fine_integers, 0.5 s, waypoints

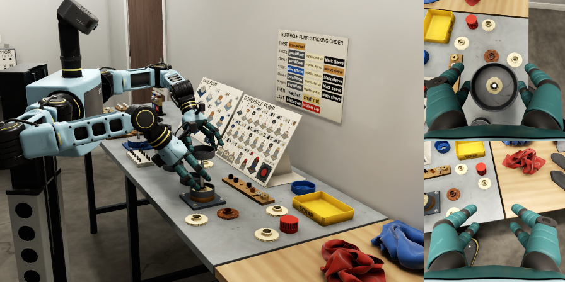R 476 -330 240, 60 22 -77, 34 -94 0, 56, tips 19 -36 131, 19 36 131, -19 36 131, -19 -36 131. L 469 32 200, 37 -53 -76, -82 -58 0, 100, tips 19 58 131, 19 -58 131, -19 -49 133, -19 50 133. Base. Camera 572 -1493 708, -5 95 -30, 100 5 0
47625,-33000,24005,-28031,-4876,-10174,5649,1858,-3648,13077,1857,3620,13110,-1857,3601,13108,-1857,-3637,13115,46928,3229,20049,23849,-12384,8755,10005,1857,5811,13137,1857,-5814,13111,-1857,-4898,13309,-1857,4955,13324,0,0,0

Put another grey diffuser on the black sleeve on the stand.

47643,-33003,23991,-28038,-4882,-10176,5700,1858,-3668,13079,1857,3694,13084,-1857,3694,13086,-1857,-3612,13133,46925,3281,14990,23828,-12381,8759,9974,1857,5832,13132,1857,-5775,13103,-1857,-3155,13378,-1857,3217,13399,-12,19,-1
